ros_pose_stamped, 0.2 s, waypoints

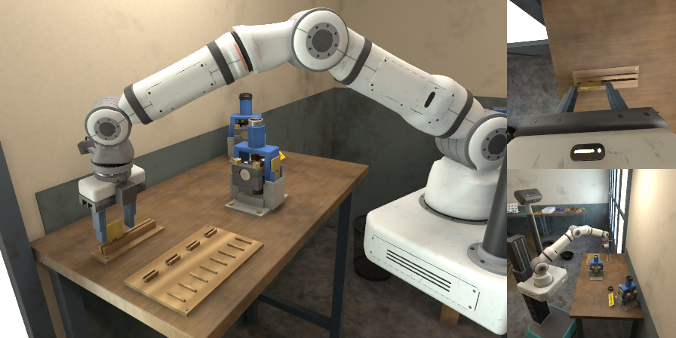R 404 649 56, 17 6 -98, 38 -93 0, 54. Base. Camera -253 770 407, 77 -53 -36, -57 -82 -2
pose: {position: {x: 0.4039, y: 0.6490, z: 0.0559}, orientation: {x: -0.977, y: -0.193, z: -0.089, w: 0.015}}
gripper: {position: 0.0541}
base: {forward: 0.0000, left: 0.0000, turn_left: 0.000}

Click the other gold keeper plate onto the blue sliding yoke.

pose: {position: {x: 0.4039, y: 0.6491, z: 0.0555}, orientation: {x: -0.977, y: -0.193, z: -0.089, w: 0.016}}
gripper: {position: 0.0158}
base: {forward: 0.0001, left: 0.0000, turn_left: 0.000}
